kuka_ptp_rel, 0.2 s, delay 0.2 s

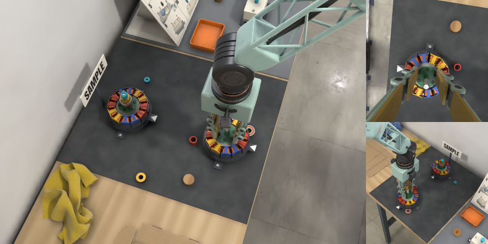R joints -12 47 97 0 36 -78, 830 164 91, 0 0 -100, 100 1 0, 45. Torso joints 165. Camera 731 649 1131, 19 -41 -89, -94 -33 -5

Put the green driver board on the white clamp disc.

PTP_REL {A1 0.00, A2 -0.01, A3 0.03, A4 0.00, A5 -0.06, A6 0.01}
GRIP(58.0)
